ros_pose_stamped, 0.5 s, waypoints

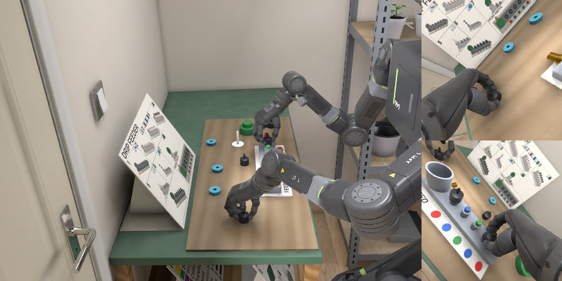R 428 -259 81, 1 0 -100, 96 29 1, 21, tips 17 27 124, 25 62 125, 7 64 124, -10 43 56, -22 41 51. L 533 91 31, 0 0 -100, -95 31 0, 23, tips 15 -27 124, 23 -65 126, 6 -66 125, -10 -41 57, -22 -41 51. Base. Camera 565 1095 843, 4 -87 -49, -100 -1 -7
right_pose: {position: {x: 0.4275, y: -0.2594, z: 0.0812}, orientation: {x: 0.595, y: 0.804, z: 0.002, w: 0.004}}
right_gripper: {position: 0.0213}
right_thumb: {thumb_x: 0.0171, thumb_y: 0.0266, thumb_z: 0.1241}
right_index: {index_x: 0.0247, index_y: 0.0620, index_z: 0.1247}
right_middle: {middle_x: 0.0068, middle_y: 0.0639, middle_z: 0.1240}
right_ring: {ring_x: -0.0099, ring_y: 0.0430, ring_z: 0.0558}
right_little: {little_x: -0.0217, little_y: 0.0414, little_z: 0.0513}
left_pose: {position: {x: 0.5326, y: 0.0912, z: 0.0306}, orientation: {x: 0.589, y: -0.808, z: 0.001, w: 0.002}}
left_gripper: {position: 0.0234}
left_thumb: {thumb_x: 0.0151, thumb_y: -0.0270, thumb_z: 0.1241}
left_index: {index_x: 0.0233, index_y: -0.0648, index_z: 0.1256}
left_middle: {middle_x: 0.0058, middle_y: -0.0659, middle_z: 0.1251}
left_ring: {ring_x: -0.0102, ring_y: -0.0407, ring_z: 0.0571}
left_little: {little_x: -0.0217, little_y: -0.0415, little_z: 0.0514}
base: {forward: 0.0000, left: 0.0000, turn_left: 0.000}

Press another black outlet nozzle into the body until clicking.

right_pose: {position: {x: 0.4272, y: -0.2593, z: 0.0805}, orientation: {x: 0.588, y: 0.809, z: 0.000, w: -0.002}}
right_gripper: {position: 0.0069}
right_thumb: {thumb_x: 0.0173, thumb_y: 0.0367, thumb_z: 0.1221}
right_index: {index_x: 0.0240, index_y: 0.0571, index_z: 0.1238}
right_middle: {middle_x: 0.0069, middle_y: 0.0590, middle_z: 0.1231}
right_ring: {ring_x: -0.0100, ring_y: 0.0434, ring_z: 0.0553}
right_little: {little_x: -0.0210, little_y: 0.0406, little_z: 0.0521}
left_pose: {position: {x: 0.5318, y: 0.0875, z: 0.0538}, orientation: {x: 0.589, y: -0.808, z: 0.001, w: 0.002}}
left_gripper: {position: 0.0086}
left_thumb: {thumb_x: 0.0170, thumb_y: -0.0442, thumb_z: 0.1190}
left_index: {index_x: 0.0224, index_y: -0.0565, index_z: 0.1232}
left_middle: {middle_x: 0.0064, middle_y: -0.0578, middle_z: 0.1216}
left_ring: {ring_x: -0.0100, ring_y: -0.0432, ring_z: 0.0555}
left_little: {little_x: -0.0213, little_y: -0.0415, little_z: 0.0510}
base: {forward: 0.0000, left: 0.0001, turn_left: 0.000}
